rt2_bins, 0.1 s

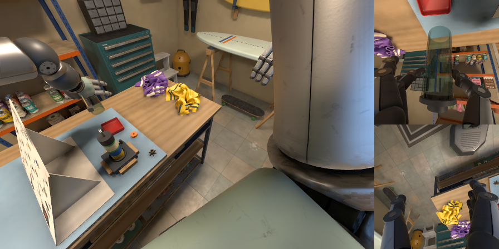R 346 -502 362, 0 0 -100, 0 100 0, 126, tips 0 -75 145, 23 74 147, 0 74 147, -23 74 147. L 767 91 222, 72 2 -70, -2 100 0, 53, tips 0 40 145, 23 -81 143, 0 -31 146, -23 -80 144. Base. Camera 123 -40 578, 57 -33 -75, -50 -87 0

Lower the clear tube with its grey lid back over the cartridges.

0 128 128 128 128 128 128 0 128 128 128 128 128 128 128 128 128 128 128 128 115 127 141 129 128 129 178 128 128 128 128 128 128 128 128 128 128 129 128 128 128 128
